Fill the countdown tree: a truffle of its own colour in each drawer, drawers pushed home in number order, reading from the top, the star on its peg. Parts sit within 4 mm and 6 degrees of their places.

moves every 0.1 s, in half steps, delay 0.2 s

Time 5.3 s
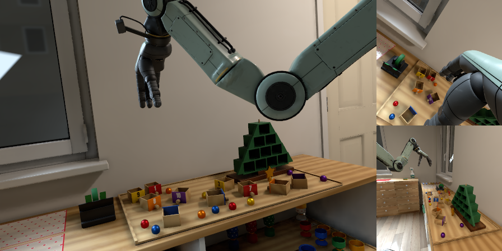C506 R473499436500600500464500593115t519487648i527625649m505626650r484626645e546502393

hold
Rm500498500
Ri497500500m500477498r500488501
Ri495500500m501448482r500451492
Ri493500499m502435455r502430465
Rm502453450r503440438
Rm502480464r504472445
Rr501494469
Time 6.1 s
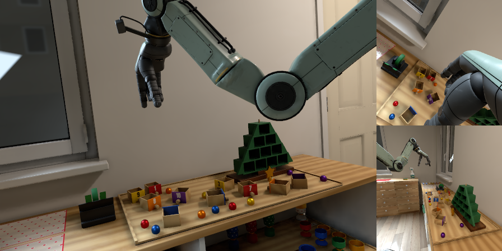C506 R473499436500600500464500593086t519487648i521622649m506563619r484563624e546502393

Rm500498492
Ri500501500m500499494
R500508500t500503501i500497500
R499522501501500499500t500507501i500494500
R496544502504498498500t500510501i500491500
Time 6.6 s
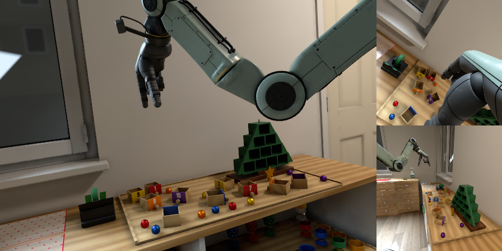C506 R473499437500600500464500593080t520487647i520621650m508552590r486548580e546502393

R493568502504498498500t500511500i500490500
R492590500504496498500t500510500i500490500
R490606502507494498500t500510500i500489500
R490616502507492498500t500511500i500489500
R489620501507490498500t500511500i500489500
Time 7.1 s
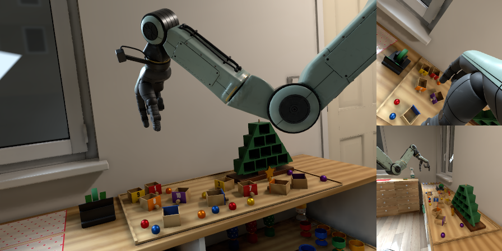C506 R471517437502600503461498592058t520502649i520606650m508552590r486548580e552509391

R487620499507486498500t500511500i500489500
R487620499504482498500t500510500i500489500
R489618498499480501500t500510500i500489500
R491618498490480505500t500510500i500493500
R496610499489484506500t500510500i500495500
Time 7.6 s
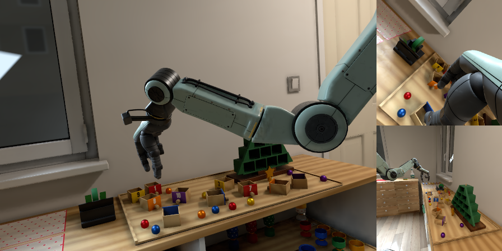C506 R468550437504600509450495586033t520518649i520588650m508552590r486548580e563519388

R497594500492490506500t500505500i500499500
R499570499493494505500t500507499i501488498m500501499r500500498
R499548499494498503500t500500499i500498500m500501500r500500499
R500526500t500503500i500499500
Rt500507499i500495499m500500499
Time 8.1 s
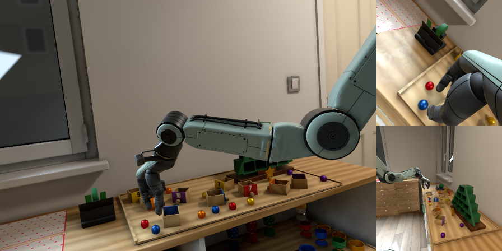C506 R466575437501600501441500581016t520530648i521578649m508552589r486548579e569524389

Rt501518496i502482495m500500496r500501497
Rt500499500i500502500m500500501r500500501
R500500500t500495502i499509502m500500502
R499508501
R500518503
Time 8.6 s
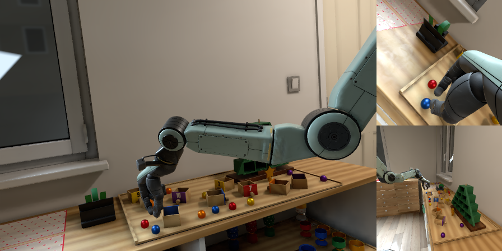C506 R466577437500600500441500581005t520538647i521572648m508553588r486548578e570524389

R500524503t500499500
R501528501
R501526501
R500522500
R500514500
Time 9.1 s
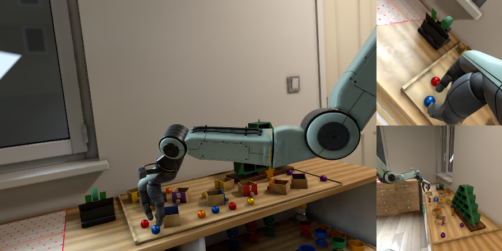C506 R466583437500600500441500581015t520532649i521580650m508553589r486548580e570524389

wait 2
Rt500501500i500499500
Rt500504500i500496500
Rt500506500i500495500
R500498500i500495500
Rt500505500i501494500
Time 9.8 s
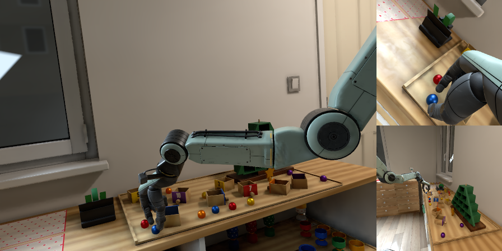C506 R466586437500600500441500581014t520533649i521579650m508553589r486548580e570524389

Rt500504500i501494500
Rt500504500i501494500
Rt499505500i500494500
Rt499505500i500494500
Rt500505500i501494500
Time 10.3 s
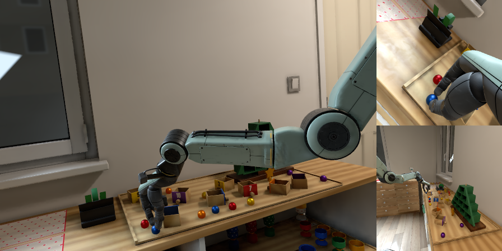C506 R466586437500600500441500581002t520541649i522570650m508553589r486548580e570524389

Rt501502499i501497499
Rt501503499i501496498m500500497r500501497
Rt500505498i500496498m500500496r500500496
Rt500506499i500496499
Rm500500496r500500497
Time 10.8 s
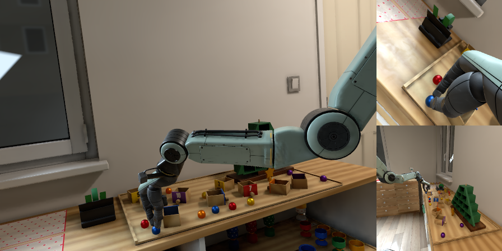C506 R466585437500600500441500581000t520545649i522564650m508553589r486548579e570524389

Rt500503499i500496499r500501497
hold
Rm500500499
hold
R500496500
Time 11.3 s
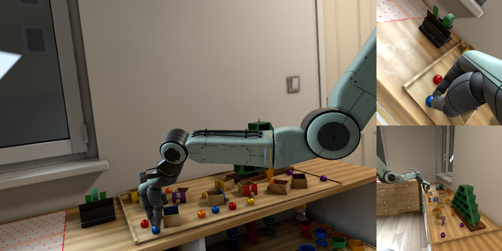C506 R466585437500600500441500581000t519547648i522563650m508553583r486549573e570524389

R500488500499500501500
R500474500
R500458500
R500450506
R500462508500500503500
R499482507
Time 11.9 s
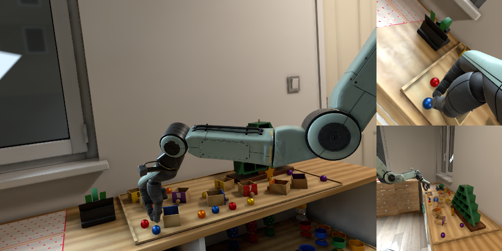C506 R466580437499600500441500581000t519547648i522563650m508553583r486549573e570524389

hold
hold
R500500500
hold
hold
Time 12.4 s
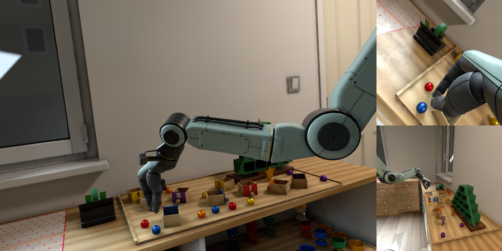C506 R466575438498600500441499581000t519547648i522563650m508553583r486549573e570524389

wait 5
R500490500
R501480499t501500500i500501500m500500501r500500501
R503478494501502499500t500493501i499509501m500500504r500499503
R505486491500504497500t500487501i498516501m500500506r500499506
R504508493500502497500t500487500i498516500m500500506
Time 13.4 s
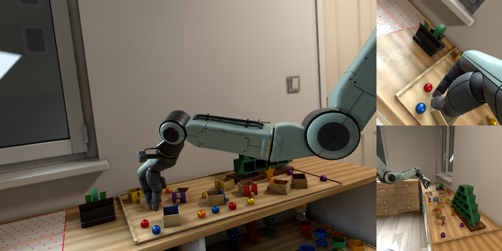C506 R466573438498600500441499581000t519547648i522563650m508553583r486549574e570524389

R501528496500498497500t500491500m500500503
R500534497
R499524499500498500500
R500512500
R500504500
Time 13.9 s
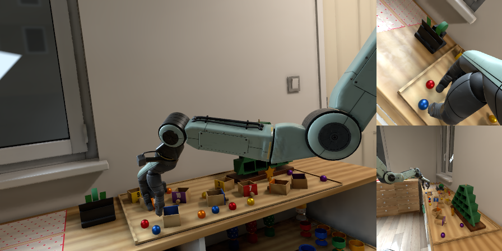C506 R467576437500600500441500581015t519533649i520580650m508553590r486548579e570524389

hold
hold
R500508500t500499500i500501500
R500518500t500496500i499504500
R500530500
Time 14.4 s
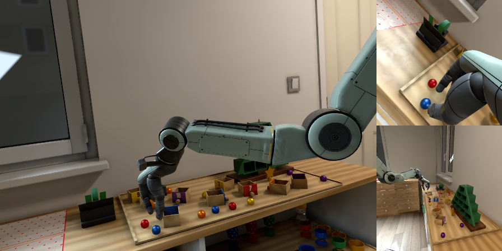C506 R467578436500600500441500581015t519532649i520580650m508553590r486548579e570524389

R500536500
R501530501i500501500
R501520501501500501500
R500512500
R501512499
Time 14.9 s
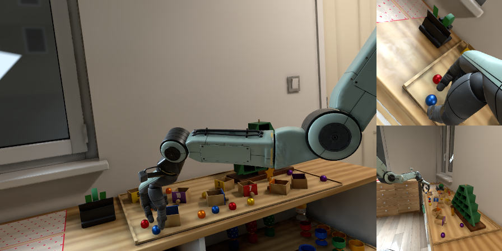C506 R467585437501600500441501581021t519528649i520584650m508553590r486548579e570524389

R500510500
R500510500
hold
R500502500
hold
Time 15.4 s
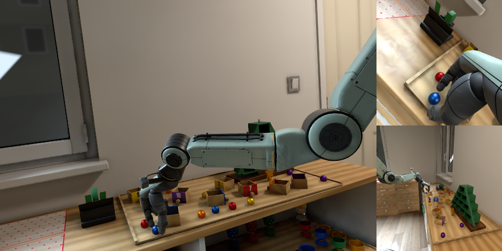C506 R467589437500600500441500581021t519528649i520584650m508553590r486548579e570525389

hold
R500504500
R501506499499500501500
hold
hold
hold
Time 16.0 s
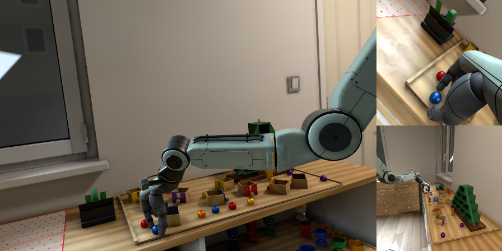C506 R467590436500600500441500581021t519528649i520584650m508553590r486548579e570525389

hold
R500506500
R499508501500500497500
R500506500
hold
hold
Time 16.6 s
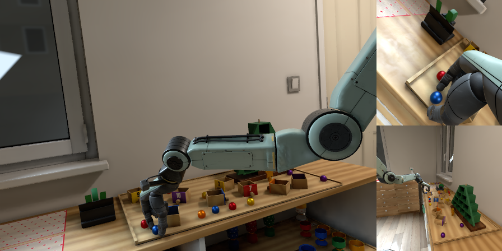C506 R467590437500600500441500581021t519528649i520583650m508553590r486548579e570524389

R501500501
R501494501i499502500
R499490501
R500488500i500501500
R500490500i500499500
Ri500499500
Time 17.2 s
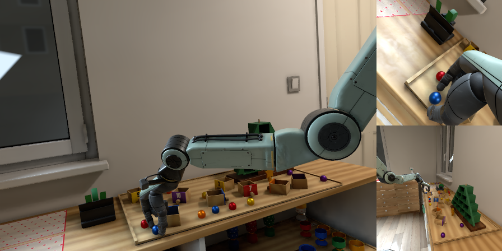C506 R467589437500600500441500581021t519528649i520585650m508553590r486548579e570524389

hold
hold
Rt500504500i500497500
Rt500505500i500495500
Rt500505500
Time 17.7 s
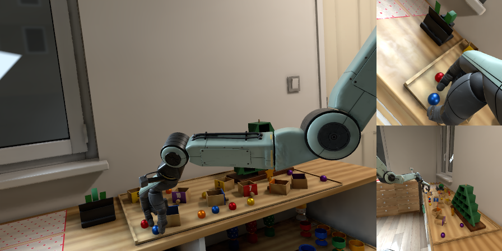C506 R467588437501600500441500581021t519528649i520584650m508553589r486548579e570524389

Rt500505500i501495500
Rt500504500i501495500
Rt500504500i501495500
Rt500504500i500495500
Rt500504500i500495500
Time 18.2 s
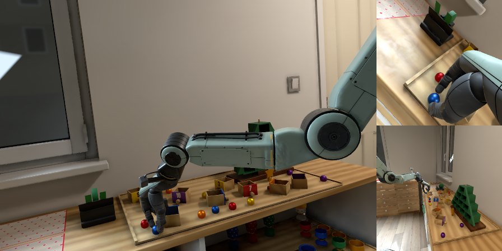C506 R467588437500600500441500581010t520536649i521577650m508553589r486548579e570524389

Rt500501499i500498499
Rt500503499i500497499m500500498r500500498
R500496500m500500496r500500496
R500488500t500506499i501495499
R500474500500500503500m500500496r500500497
R500458500m500500497r500501498
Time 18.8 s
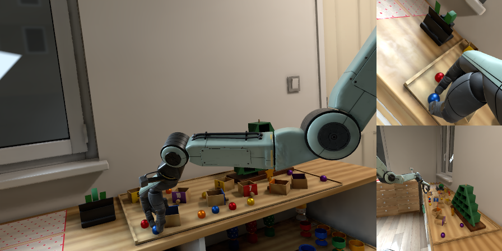C506 R467588437500600500441500581007t520537649i521574650m508553588r487548578e570524389

R502450504500500506500m500500497r500501498
R502448513499500510500
R511460524499498507500
R526478537500494503500
R538494545500490497500
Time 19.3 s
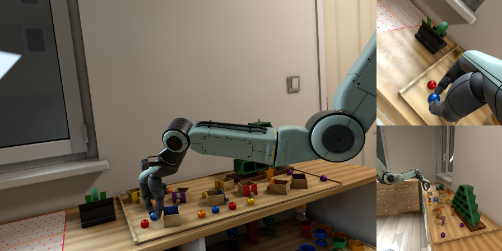C506 R467576438495600500441497581006t519538649i521574650m508553583r486549574e572526389

R543506547500486494500
R536512541501488493500
R524514527501492493500
R512512514501496496500
hold
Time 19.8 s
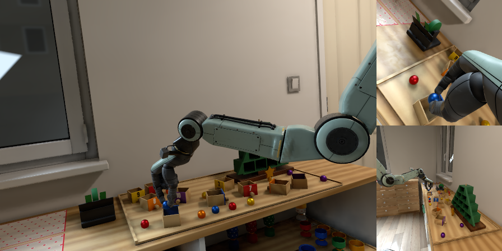C506 R476575449497600500434499575006t519538649i521574650m508553582r486549574e578528393

R500502500501500499500
hold
hold
R500508500
R501520499
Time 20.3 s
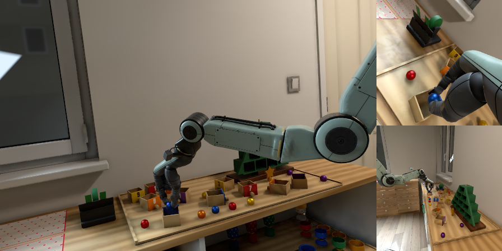C506 R477577451500600500432500574006t519538649i521574650m508553582r486549574e578528394

R503526500
R501524501
R500520500
R500516500
R501510499
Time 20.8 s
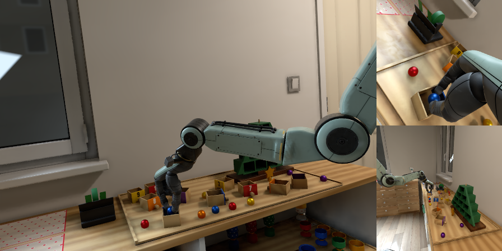C506 R478582451500600500432500574006t519538649i521574650m508553582r486549574e579528394

hold
hold
R500498500499498499500t501503499i500497499
Rt500501500i500499500
R499500501t500499500i500501500
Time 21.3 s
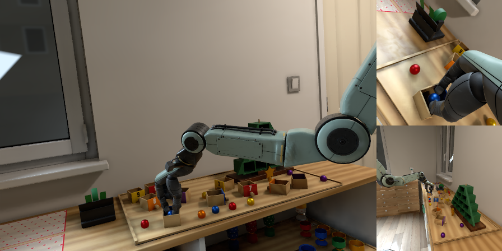C506 R478584451500600500432500574006t519538649i521574650m508553582r486549574e579528393

hold
Rt500499500i500501500
Rt500498500i500502500m500500501r500500501
Rt500495500i499505500m500500503r500499503
Ri499505500r500499504
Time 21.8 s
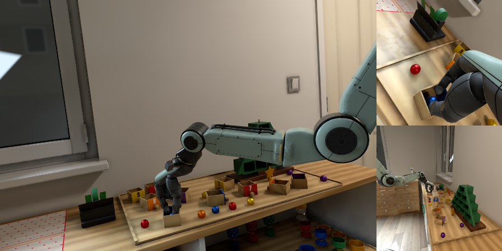C506 R478584451501600500432501573008t519537649i521575650m508553582r486549574e578528394

Ri499506500m500500503r500499504
Rt500495500i499506500m500500503r500500503
Rt500494501i499507501r500500502
Rt500493501i498507501m500500502
R500500500t500492501i498508501m500500502
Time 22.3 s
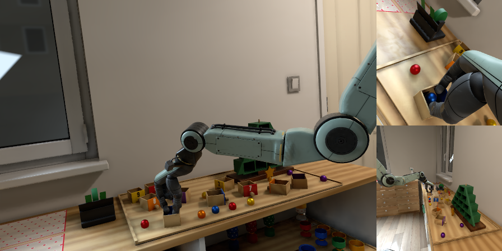C506 R478584451500600500432500573009t520536648i521577649m508553587r487548578e578528394

Rt500499501i500502501
Rt500502501i500499501
hold
Rt500503500i500496500
hold
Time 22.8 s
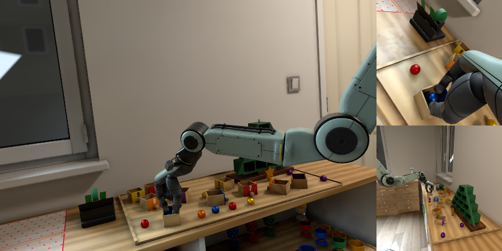C506 R478584451500600500432500573009t520536648i521577650m508553589r487548579e578528394

Rt500504499i501496499m500500497r500500497
Rt499501500i500499500m499500500r500500501
Rt500502499i500498499m500500499r500500499
R500492500i500498500m500500498r500501498
R500478500t500499500i500501500m500500501r500500501
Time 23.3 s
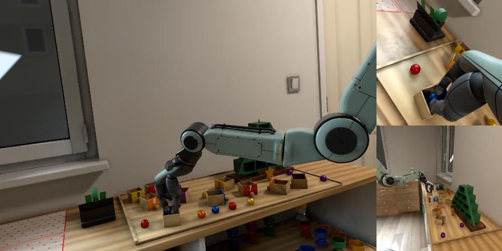C506 R478584451501600500432501573003t520540648i521573650m508553588r487548579e578528394

R506466500500502503500t500501500i500499500m500499500r500500501
R517462502502502504500m500500498r500500499
R539464508504500504500m500500496r500500496
R569472514506498505500
R589484518506492505500t500498501i500502501m500500503r500500503
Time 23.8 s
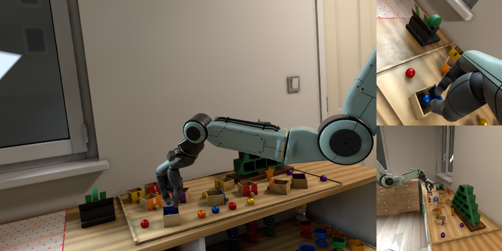C506 R480576451498600501432498574001t520542648i521571649m508552586r487549577e580529393

R594498521504484501500m500499504
R593512525500480497500r500500504
R588522528494484495500m500500502
R573524523493490493500
R550522516495496493500
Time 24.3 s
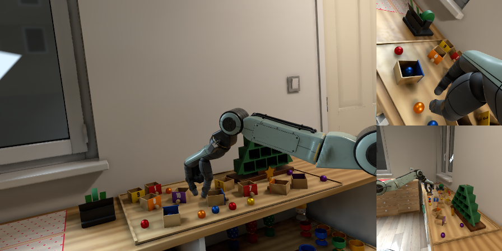C506 R504575457496600503424495565003t520540649i522572650m508552589r487549580e599536389

R527516509497500494500
R509508502
hold
hold
hold
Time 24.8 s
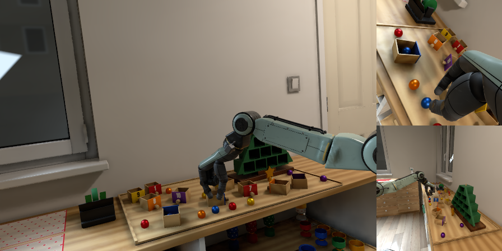C506 R514579460500600500422500563003t520540649i522572650m508552590r487548580e604538389

R500510500t500497500i499503500
R500522500t500493500i499507500
R500530500t500493500i499507500
R500530500t500495500
R500526500
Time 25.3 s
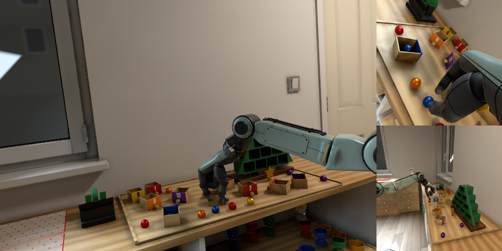C506 R514582460500600500422500563010t520536649i521577650m508552590r487548580e604538389

R500520500
R501510499
hold
R500500500
hold
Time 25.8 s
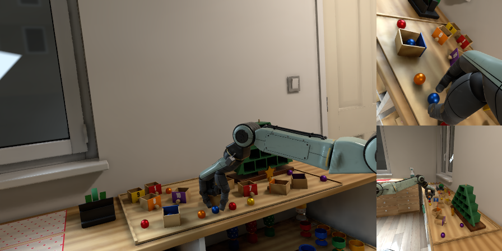C506 R514587460500600500422500563014t519532649i520580650m508552590r487548580e604538388

Rt500502500i500498500
Rt500505500i500495500
Rt500505500i500495500
Rt500505500i501494500
Rt500504500i501494500
Rt500499500i500499500
Rt500503499i500496499m500500498r500500498
Rm500500496r500500497
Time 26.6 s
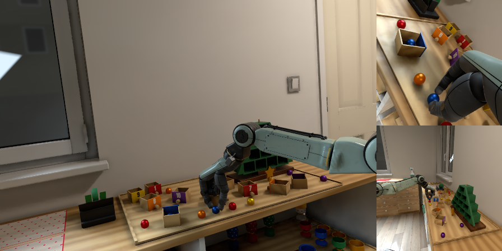C506 R513587460500600500422500563006t520537649i521574651m508552590r487548580e604538388

R500498500t501506499i501495499r500500496
R500490500m500500496r500500497
R500480500m500500497r500501497
R500464506501500501500t500504499m500500497
R501452517503500503500i500498500r500501498
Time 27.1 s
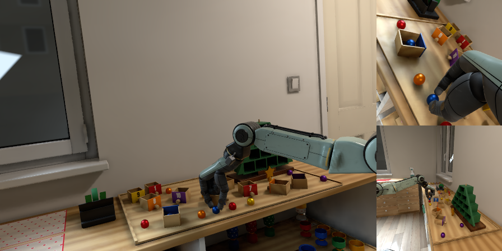C506 R513586460500600500422500563003t520540648i521571650m508552585r487548576e604538388

R503448538505502507500
R503460544505504507500t499499501i500500501m500500507r500499506
R501480525t499501501i500497500
R499498504500500500500t499502501i500496500
R499502499t500504500i501495500
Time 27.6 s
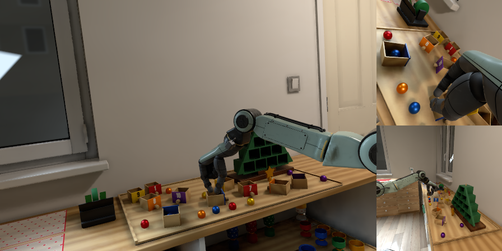C506 R514575467496600503423495564000t520543648i522568650m508552584r487549575e603537391

Rt500505500
Rt500505500
Rt500504500
Rt500503499i500495499m500500499r500500499
Rt501503498i501494498m500500497r500500497
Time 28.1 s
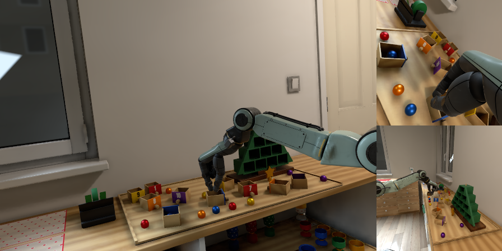C506 R514575468496600503423495564000t519547649i523564651m508552590r487549580e603537392

Rt501504498i501494498m500499496r500500496
Rt500504499i500497499m500500496
Rt500506499i499500500m500500498
Rt500505499i500501500
Rm500500501r500500501
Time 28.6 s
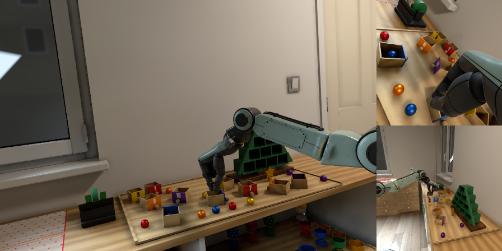C506 R514575468496600503423495564000t519545649i523560650m508552586r487549576e603537392

hold
Rt500503499i500501500m500500502r500500502
Rm500500502
hold
Rr500500501
Rm500500501
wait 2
Ri500502501
Rt500503499
hold
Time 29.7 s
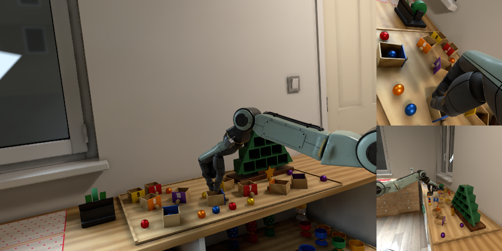C506 R514575468496600503423495564000t519545649i523560650m508552588r487548578e603537392

R500494500t500502499i500502500
R500482500t500495500i499508501
R501476493499500501500t500487500i498516501m500500501r500500501
R505482480497498506500t500485500i497520500
R504500469497498506500i498515499r500500501
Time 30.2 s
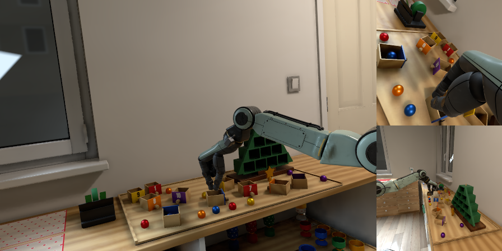C506 R514573468495600503423494564000t519545649i523562650m508552588r487548578e603537392

R501526466496498499500t500495500i499507499
R496540472497498492500
R497540486498498487500
R498528496498498490500
Rt500501500
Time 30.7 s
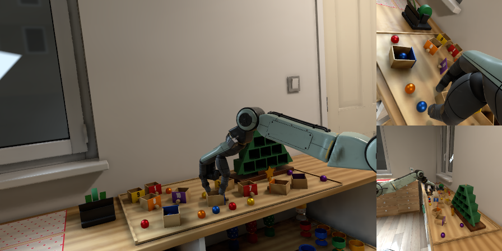C506 R514576460496600500422496563017t519531649i521581651m508552589r487548579e605538388

hold
R500498500
hold
R500506500
R500516500
